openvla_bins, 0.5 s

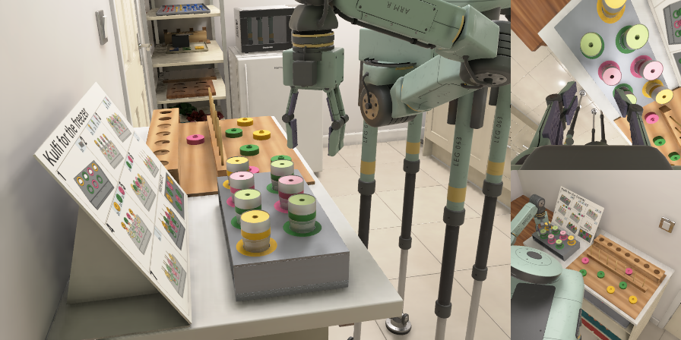R 96 -50 784, 5 93 37, -89 -13 44, 63. Base. Camera 1296, -4 -93 -37

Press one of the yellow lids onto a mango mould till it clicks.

116 109 209 128 128 128 135 128 128 128
